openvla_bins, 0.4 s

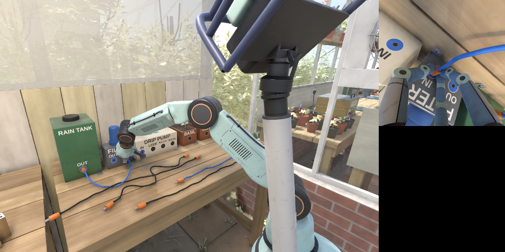R -330 167 988, -30 58 76, -74 36 -57, 6, tips 0 -24 145, 1 2 147, -7 2 150. Base. Camera 527, 1 -95 -32

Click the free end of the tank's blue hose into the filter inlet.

128 128 128 128 128 128 46 128 90 139 160 147 160 94 148 162 128 128 128
